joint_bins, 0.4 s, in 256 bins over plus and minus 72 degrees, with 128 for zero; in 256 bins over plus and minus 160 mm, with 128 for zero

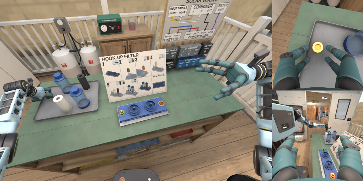R joints 16 42 18 99 -46 104 -148, 391 -262 1235, -9 99 -7, 99 9 6, 112, tips 19 -66 131, 19 66 131, -19 66 131, -19 -66 131. L joints 35 42 -5 49 -144 60 -89, 587 596 913, 45 20 -87, 40 -92 0, 42, tips 19 29 131, 19 -29 131, -19 -29 131, -19 29 131. Torso joints 790. Base. Camera 131 -2 1486, 65 -2 -76, -3 -100 0

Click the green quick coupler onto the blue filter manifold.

128 128 128 128 128 128 128 255 128 128 128 128 128 128 128 128 128 128 128 128 128 128 128 128 128 128 128 16 128 116 128 128 140 128 128 140 128 128 116 128 128 128 128 128
